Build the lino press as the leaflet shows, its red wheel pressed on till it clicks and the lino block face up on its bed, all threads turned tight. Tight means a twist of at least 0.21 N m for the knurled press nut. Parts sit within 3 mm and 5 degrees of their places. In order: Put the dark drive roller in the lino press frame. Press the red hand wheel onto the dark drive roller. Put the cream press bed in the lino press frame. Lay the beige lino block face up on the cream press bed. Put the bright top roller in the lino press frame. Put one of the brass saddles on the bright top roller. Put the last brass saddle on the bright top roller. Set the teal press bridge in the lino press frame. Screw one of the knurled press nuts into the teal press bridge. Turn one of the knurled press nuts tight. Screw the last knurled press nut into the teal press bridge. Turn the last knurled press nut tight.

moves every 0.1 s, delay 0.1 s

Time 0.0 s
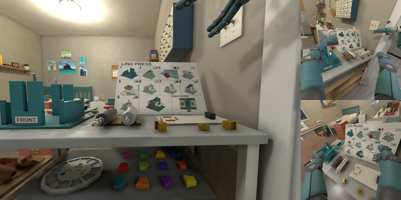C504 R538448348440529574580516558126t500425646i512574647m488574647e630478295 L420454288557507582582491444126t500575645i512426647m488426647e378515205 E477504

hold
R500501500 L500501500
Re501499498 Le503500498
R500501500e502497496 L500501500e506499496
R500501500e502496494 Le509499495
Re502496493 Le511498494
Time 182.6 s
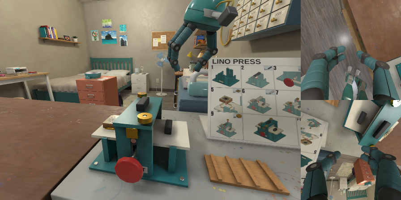C518 R528504343481594529405490471050t500465645i512533646m488532646e610467313 L403512263466591524558501582026t500522646i512479647m488479647e381472189 E469519

done
